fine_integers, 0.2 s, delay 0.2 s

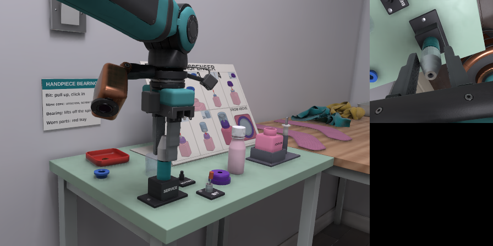R 702 35 95, 0 0 -100, -48 -88 0, 35. Camera 176 -261 267, 88 43 -19, 45 -89 5
70193,3548,9457,-30419,7740,5,3535

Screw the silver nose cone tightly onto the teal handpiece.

70219,3558,9434,-31346,1935,-19,408
